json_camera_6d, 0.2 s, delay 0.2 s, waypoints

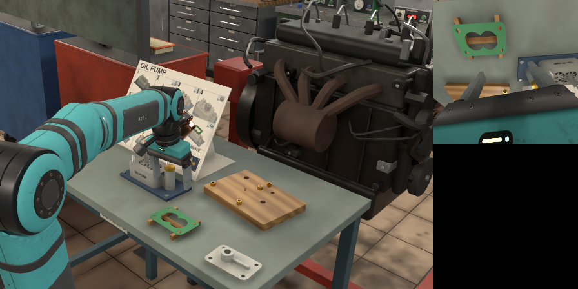R -119 91 1316, 4 85 53, -83 -27 49, 92. Camera 1583, 4 -91 -42
{"arm": {"position": [-0.119, 0.091, 1.316], "rotation": [-0.552, 0.463, -0.694, -0.833, -0.265, 0.486], "gripper": 0.092}}

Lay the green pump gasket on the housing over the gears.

{"arm": {"position": [-0.115, 0.110, 1.295], "rotation": [-0.109, 0.701, -0.705, -0.994, -0.076, 0.078], "gripper": 0.092}}
